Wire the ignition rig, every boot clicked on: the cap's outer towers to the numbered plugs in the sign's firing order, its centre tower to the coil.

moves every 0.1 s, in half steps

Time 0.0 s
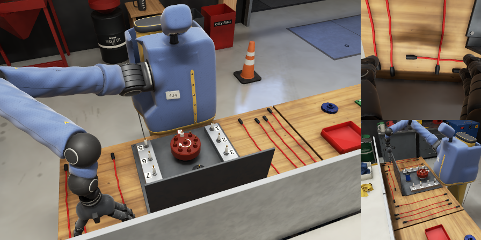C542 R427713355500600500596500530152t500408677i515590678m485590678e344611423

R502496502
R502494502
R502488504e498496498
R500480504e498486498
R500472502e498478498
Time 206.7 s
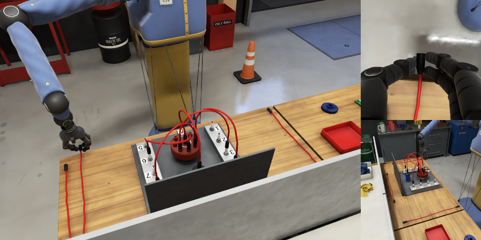C542 R360748478492597523595500532014t500480676i515517678m485517678e319604535

Rt500499500i500499500m500494500
Rt500506498i500494498m500495498
Rt500520491i500484493m500485493
R502492504t500533483i500475488m500477488
R502486506500498500500t500535479i500474486m500473485
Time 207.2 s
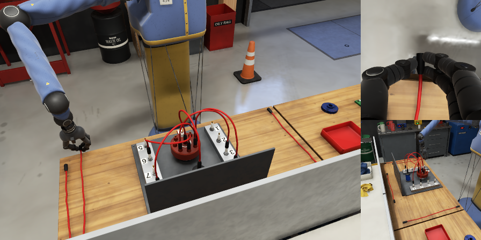C542 R360747478492597523595500532006t500484676i515512677m485514678e319604535

R510476514500492500500t500534480i500475487m500471484
R521466525500484500500t500533481i500476488
R539458541500470500500
R556452552498460500500
R574450558496454496500e492482506
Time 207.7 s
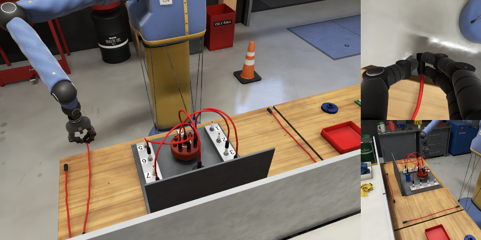C542 R368739486488597520586500551005t500484675i515511676m485514678e316601538

R592452555492454492500
R603454541486462486500
R609454526481474481500
R612456510477486473500
R616456496473494467500e475500535
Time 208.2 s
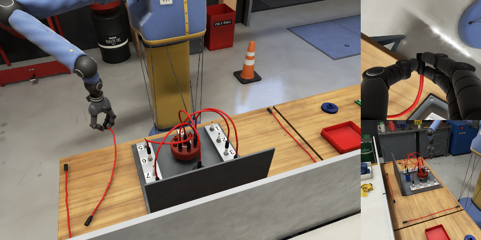C542 R396727494497600501567501575005t500484675i515511676m485514678e313599543

R620456492471498465500e475500535
R620456490471500465500e477506531
R622456490471500463500i500477489m500470484e477512531
R622458490471500463500e483514525
R620458490471500463500e487514518
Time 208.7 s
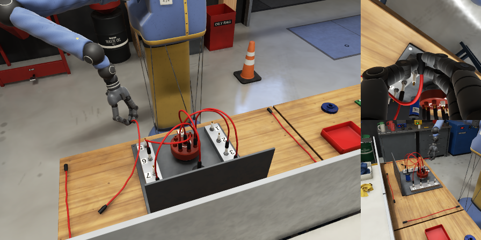C542 R429716491527593475566501576005t500484675i515511676m485514678e310600546

R620458486471498461500
R615462478471498463500
R611466468471500465500
R606472452473502467500
R598480437475502469500e529534465
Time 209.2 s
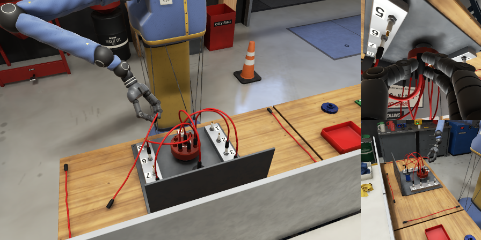C542 R461706482552572454565501576005t500484675i515511676m485513678e314605541

R586490425475506471500e537534457
R573496422475512475500e546544452
R560502428475522477500e548554452
R544508439477530479500i500478490m500469483e553568456
R527512455481534483500
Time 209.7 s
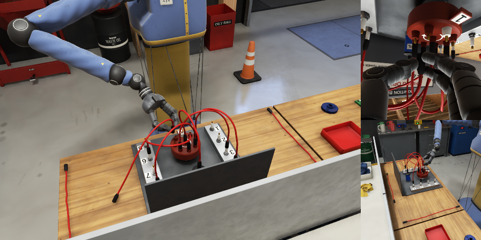C542 R480705463557549434576501565005t500484675i515511676m485513678e328617527

R513512472484532489500
R505510484488526492500
R502508492492518494500
hold
R500500498
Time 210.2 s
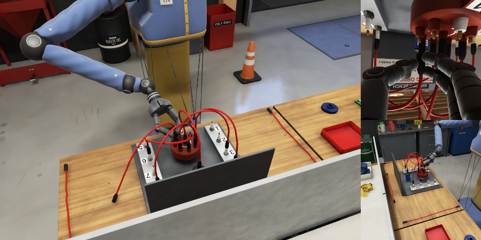C542 R482707458546540420587500550005t500484675i515511677m485513678e336629522

R500498500498502500500
hold
hold
hold
hold
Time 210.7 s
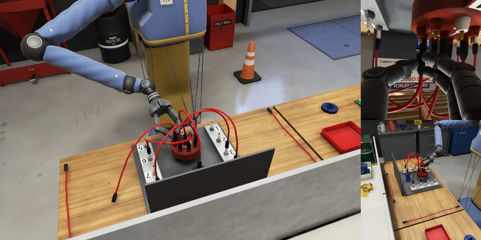C542 R481707458545539420587500549005t500484675i515511677m485513678e337630522

hold
hold
R502500504504506498500
R502504502510512496500
R500510502516520493500i500478490m500468482
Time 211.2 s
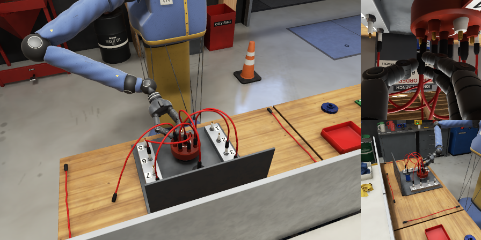C542 R481708458543541419589497545005t500484675i515511677m485513678e338630521

R500514502518524491500
R500518502512518494500e514502490
R500516502506510498500
R500514502
R500516504
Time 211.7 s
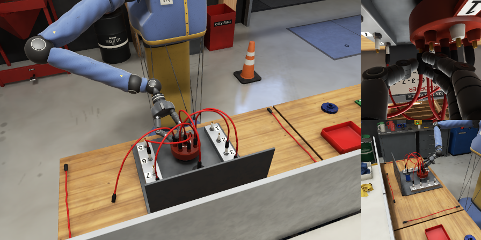C542 R481713457534547419594488532005t500484675i515511677m485513678e341632519

R500516504
R500520502
R500520502
R500514502
R500514502i500474487m500472485
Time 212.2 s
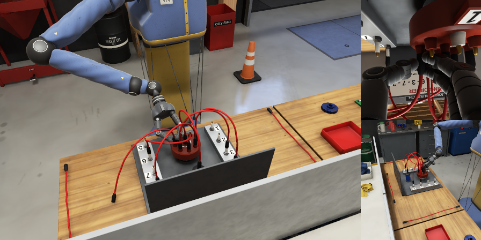C542 R481715458534546418594488532005t500485675i515511677m485514678e342634519

hold
hold
R500504502
R500494502
R500492502
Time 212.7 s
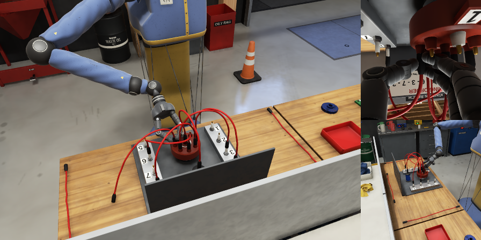C542 R481715458534547418594489532005t500485675i515511677m485514678e342634519

hold
hold
Rt500518492i500487494m500485494
Rt500500499i500499500m500499500
Rt500499500i500501500m500501500
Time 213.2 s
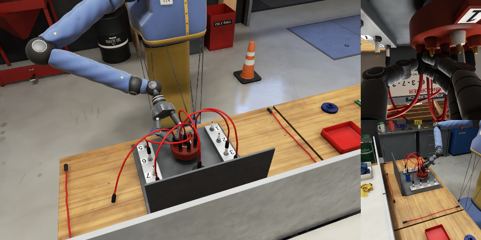C542 R481715458534547419594489532007t500484675i515512677m485515679e342633519

Rt500498500i500502500m500502500
Rt500497500i500503500m500503500
Rt500491500i500510500m500510499
Rt500490501i500513500
Rt500495501i500510501
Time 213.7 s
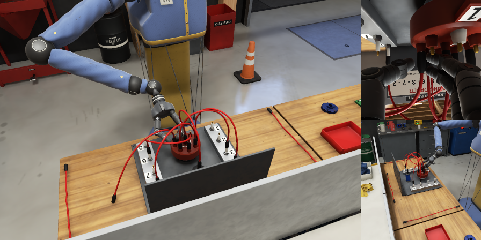C542 R481715457534547418594489532025t500475676i515521677m485523678e341633519

Rt500498501i500505501m500503500
hold
R502496504
R500494506
R498488508
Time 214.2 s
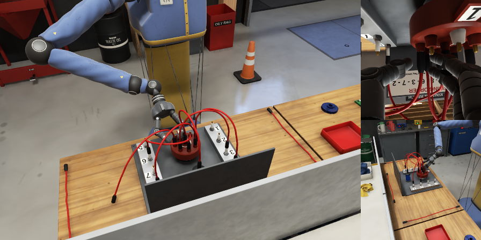C542 R481714458534547419594489532030t500473676i515526678m485526678e341633519

R496480514
R493472522e482482509
R487464534
R473460537502500502500
R455462532504500504500
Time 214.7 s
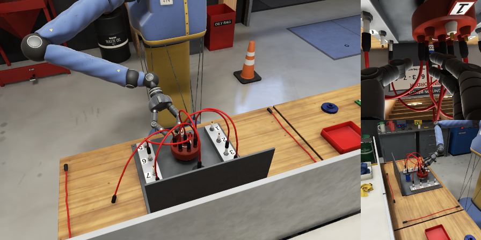C542 R477707464534548419594489532030t500473676i515526678m485526678e336629522

R434468514506498504500
R416478491508496506500e420432565
R403488467510488508500
R402496447508478508500
R408504435504468506500
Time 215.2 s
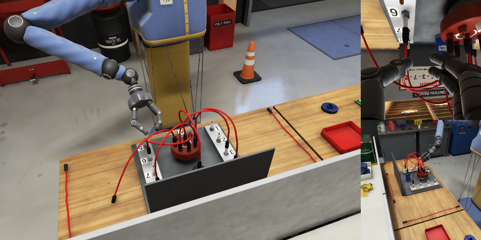C542 R454703459538555425591492540030t500473676i515526678m485526678e316614540

R422506433498458502500
R434506432494454500500
R440508432492450498500
R444510434492450496500e494492508
R440514430494450496500e508496488
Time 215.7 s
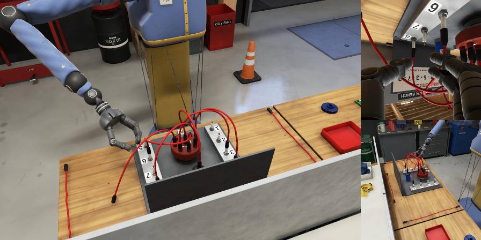C542 R436706441566552445567495574030t500473676i515526678m485526678e307610552

R438518426494450498500e525500461
R433528424494450500500
R435534424496452500500
R438538426498456502500
R442538432498462504500
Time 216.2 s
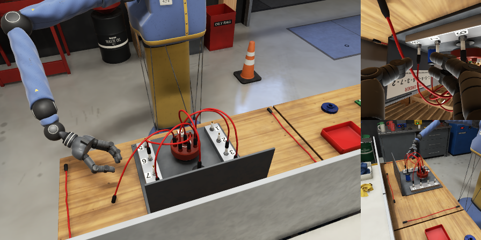C542 R418715420584549478527498596030t500473676i515526678m485526678e318612537

R446536438498466504500
R452536442498468504500
R462540447498470504500
R474542453498474504500
R485542462498478504500
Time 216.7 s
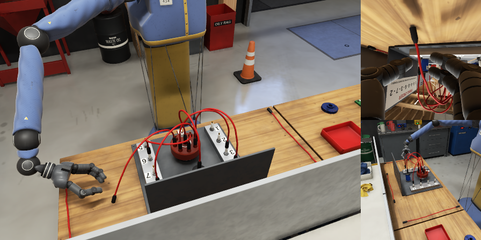C542 R406724406586551501499499600030t500473676i515526678m485526678e344620514

R499538476498484504500
R512532490498490502500
R516520501
R512510506
R506502506
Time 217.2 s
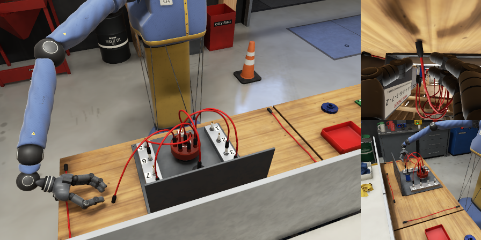C542 R406733401585552510488500599030t500473676i515526678m485526678e358629507

hold
hold
R510500502500498502500
R518506501
R532516501500496504500
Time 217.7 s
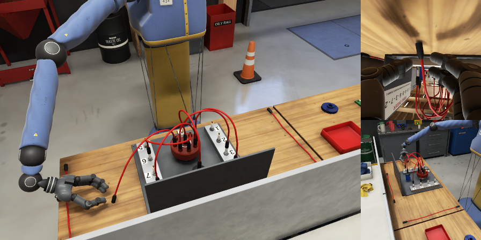C542 R408735401584553511487500599030t500473676i515526678m485526678e360630506

R538524503498494506500
R538526503498494506500
R530522505
R520514505
R512506506
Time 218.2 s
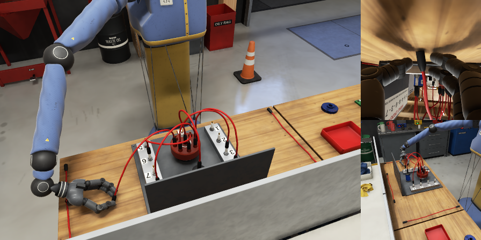C542 R416742401582556513484500599030t500473676i515526678m485526678e367634503

R506500506
Ri500499500
hold
R502496504500498500500
hold
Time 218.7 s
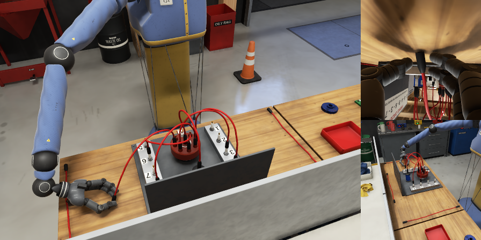C542 R416743401582556514483500599030t500473677i515525678m485526678e368634503

hold
R500498504500500492500t500504500i500496500m500496500
R498498504502500486500t500505500i500495500
R496498504502502490500t500505500i500495500m500495500
Rt500505500i500495500m500495500
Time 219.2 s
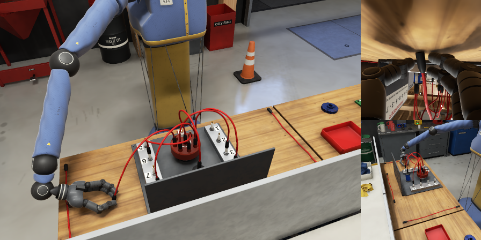C542 R416743401585550515483500599022t500477676i515522678m485522678e370640503

Rt500505500i500495500m500495500
Rt500505500i500494500m500495500
Rt500505500i500494499m500495500
Rt500499500i500494500m500501500
Ri500494500m500501500
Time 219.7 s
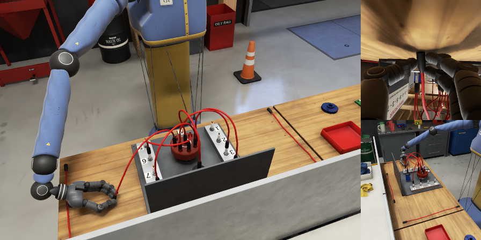C542 R416743401585550514484500599013t500482677i515517678m485518679e370641504

Ri500494500
Rt500508497i500494497m500494498
Rt500522490i500484492m500483493
Rt500533482i500475487m500473488
Rt500535480i500473486m500472487
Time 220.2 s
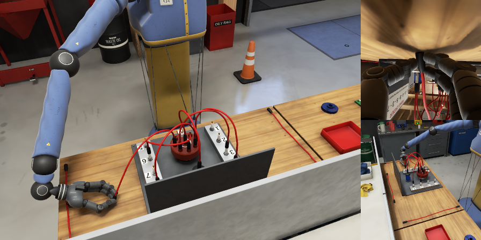C542 R416743401585550514484500599008t500484675i515513677m485516677e370641504

hold
Rt500531483i500477488m500475489
R502492506t500527486i500479490m500478490
R504486506t500524488i500482492m500481492
R508472506500500498500t500521490i500485493m500484493
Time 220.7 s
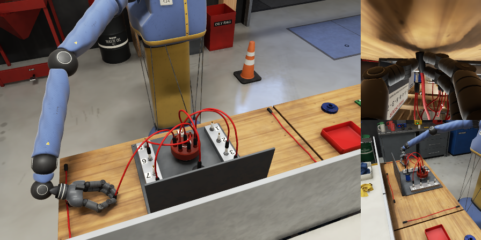C542 R416742401585550514484500599007t500485675i515513677m485516677e369639504

R512456506502502494500t500517493i500487495m500486495
R520440509504506490500t500514495i500490496m500489496
R531430519506508488500t500510496i500493497m500492497
R543426535507510482500t500507498i500496498m500495498
R556426548507512476500t500504499i500498499m500497499
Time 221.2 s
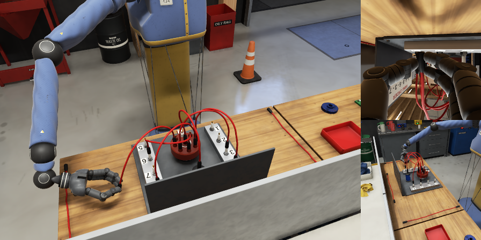C542 R425726406592538510490497599009t500484676i515514678m485517678e354630509

R560434566507514474500i500497499
R565440576505514472500t500505498m500496499
R571452578507512474500t500506498i500496499m500495499
R574464570507512476500t500507497i500495498m500495498
R576478552507510482500t500508497i500494498m500494498e483546533
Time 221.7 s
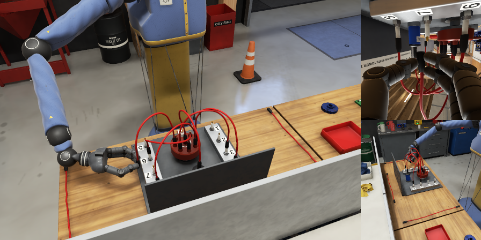C542 R443713424598517500501491600009t500484676i515514678m485516678e333636527

R571490538510506486500
R563502522510504490500
R548510510508502494500
R532506505504500498500t500509496i500493497m500493497
R516502503504500500500t500510496i500492497m500492497
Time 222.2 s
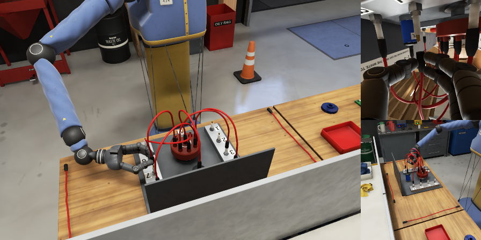C542 R456714427599512499503484599009t500484676i515514678m485516678e335643529

R508498504t500511496
Rt500511495i500491497m500491497
hold
Rt500513495i500490497m500490497
hold
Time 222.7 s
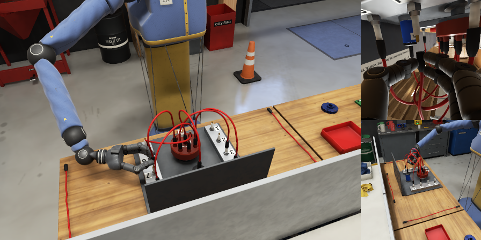C542 R457714427599512499503483599008t500484676i515514678m485516678e335643528

hold
R500496504t500509496i500493497m500493497
Rt500506498i500496498m500496498
Rt500505499m500496499
hold
hold
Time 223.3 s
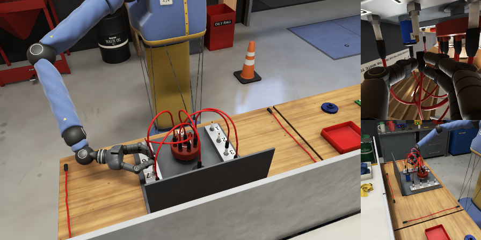C542 R457714428599512499503483599009t500484677i515514678m485516678e335643528

Rt500507497i500495498m500495498
R500498504498500500500t500508497i500494498m500494498
R500500504496500500500
R498506502492500502500
R496512500490500502500t500509496i500493498m500493498
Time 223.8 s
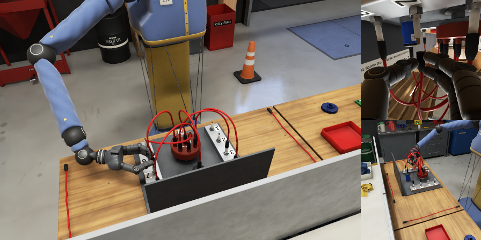C542 R456715428599512499503486599008t500484677i515514678m485516678e335643528

R496516500492500502500t500510495i500492497m500492497
R498518502
R500516502498500500500t500508497i500494498m500494498
R502516504t500505499i500496499m500496499
R502514502
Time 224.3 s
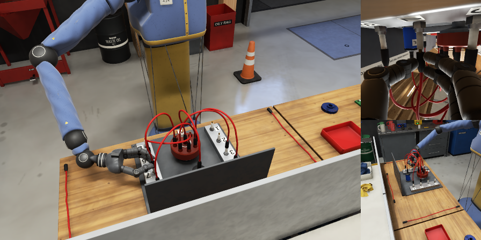C542 R456720427599513499503490600008t500484677i515514678m485515678e337646528

R500516502
R502516502t500505498
R504512502
hold
R504500506
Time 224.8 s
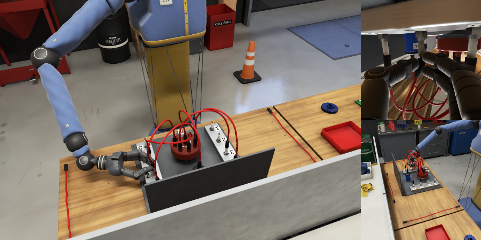C542 R455724427599513498503490599005t500485676i515511678m485514678e338647528

R504498506
hold
hold
hold
R504494506
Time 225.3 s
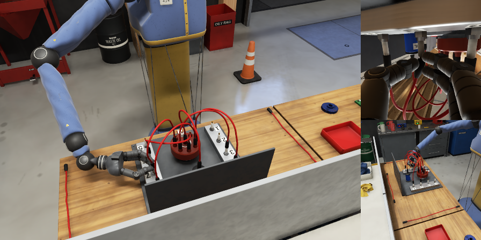C542 R455724427599513498503490599004t500485676i515511678m485513678e338647528

R504490506
hold
Rt500505498i500500499
hold
Ri500501500
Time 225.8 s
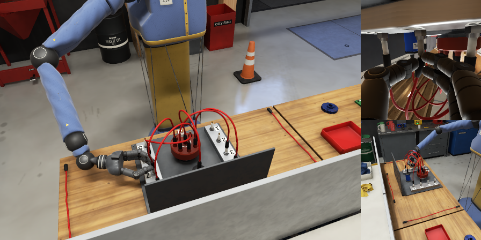C542 R455724427599513498503490599004t500485676i515510677m485513678e337647528

Ri500499500
R504492504
R504486504
R504478504
R504468504t500504499
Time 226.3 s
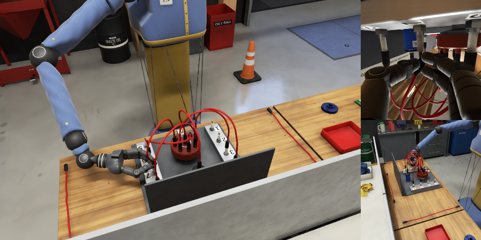C542 R455721427599513498503490599000t500488675i515510677m485512677e337646528

R502462502t500503499i500499500
R500466502t500502499m500498499
R502476504t500503499i500498499m500497499
R502486502t500503499i500497499m500497499
Rt500498502i500500501m500500501
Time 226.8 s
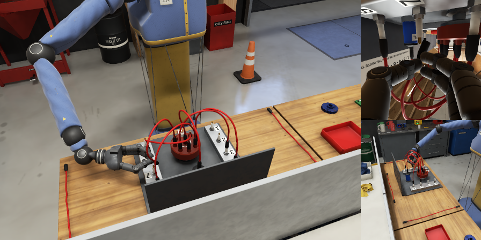C542 R455715427599513498503490599000t500492674i515508676m485509676e334643529

Rt500499503i500499502m500499502
Rt500500503i500499502m500499502
Rt500503501i500497501m500496501
Rt500505500i500495500m500495500
Rt500505500m500494500
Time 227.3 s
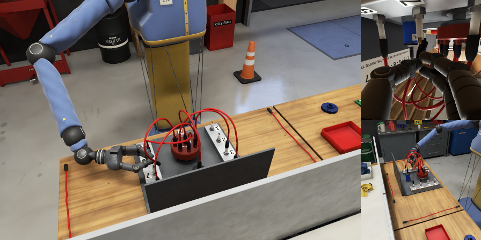C542 R455715427599513498503490599000t500492677i515506679m485507679e334643529

Rt500513494i500490496m500491496
Rt500527484i500479489m500480489
Rt500537474i500470482m500470482
Rt500535476
Rm500473484
